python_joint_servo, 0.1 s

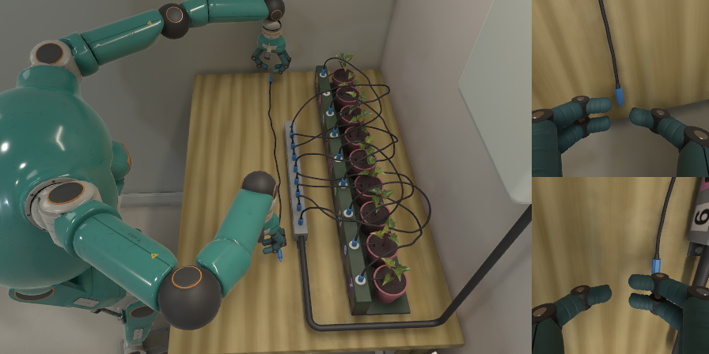R joints 111 89 -94 122 -84 75 -111, 424 -292 53, -3 -3 -100, 97 -24 -3, 17, tips 0 -18 129, 12 17 131, -12 16 130. L joints 114 43 -112 25 123 -81 -32, 692 338 50, 0 6 -100, -82 57 4, 18, tips 0 18 129, 12 -17 130, -12 -17 130. Torso joints 401. Base. Camera 262 -801 1009, 21 58 -78, 94 -34 -1
right.servo_j([1.944, 1.548, -1.635, 2.121, -1.463, 1.305, -1.931])
right.gripper.move(0.017)
right.move_thumb(0.000, -0.018, 0.129)
right.move_index(0.012, 0.017, 0.131)
right.move_middle(-0.012, 0.016, 0.130)
left.servo_j([1.985, 0.745, -1.960, 0.429, 2.146, -1.409, -0.560])
left.gripper.move(0.018)
left.move_thumb(0.000, 0.018, 0.129)
left.move_index(0.012, -0.017, 0.130)
left.move_middle(-0.012, -0.017, 0.130)
torso.move(0.401)
base.move(0.000, 0.000, 0.000)

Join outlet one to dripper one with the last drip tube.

right.servo_j([1.942, 1.547, -1.636, 2.117, -1.461, 1.304, -1.938])
right.move_middle(-0.012, 0.017, 0.130)
left.servo_j([1.984, 0.744, -1.960, 0.428, 2.146, -1.409, -0.561])
left.move_middle(-0.012, -0.018, 0.130)
